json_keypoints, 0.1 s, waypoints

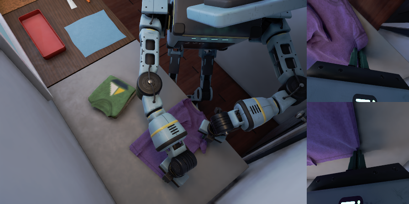R 711 -169 796, 15 -23 -96, 69 72 -7, 3. L 522 13 796, -3 -7 -100, 43 90 -7, 6. Base. Camera 839 -245 1827, -43 1 -90, -3 100 2
{"right": {"points": [692.7, -141.4, 911.3, 702.9, -177.5, 796.8, 718.5, -161.1, 795.2]}, "left": {"points": [525.6, 21.1, 915.8, 527.4, 24.4, 795.2, 516.4, 1.5, 797.1]}, "base": [0.0, 0.0, 0.000]}

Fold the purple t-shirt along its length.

{"right": {"points": [692.5, -142.6, 908.9, 704.1, -177.1, 794.1, 717.8, -162.7, 792.9]}, "left": {"points": [525.8, 21.4, 912.8, 527.8, 25.9, 792.1, 516.1, 1.8, 794.0]}}
